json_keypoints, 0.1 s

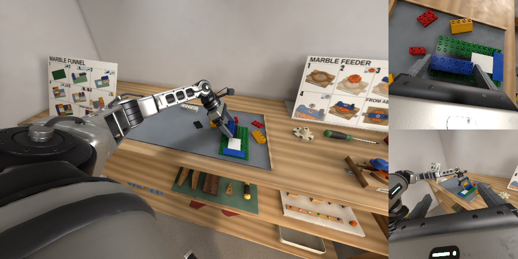R 370 -212 1134, 18 98 -10, 98 -18 1, 110. L 570 272 840, 30 -59 -75, -89 -45 0, 100. Base. Head 43 40. Camera 102 58 1238, 56 52 -64, 68 -74 0
{"right": {"points": [348.9, -329.5, 1145.0, 306.4, -200.4, 1132.7, 434.3, -223.6, 1134.4]}, "left": {"points": [534.6, 342.3, 930.2, 516.2, 245.0, 839.6, 623.9, 298.9, 839.9]}, "base": [0.0, 0.0, 0.000], "head": [0.744, 0.701]}

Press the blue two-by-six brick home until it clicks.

{"right": {"points": [348.9, -329.6, 1145.2, 306.4, -200.5, 1132.8, 434.3, -223.7, 1134.6]}, "left": {"points": [535.8, 342.4, 940.0, 513.5, 242.9, 849.5, 629.3, 301.0, 849.9]}, "base": [-0.2, 0.0, 0.000], "head": [0.742, 0.700]}
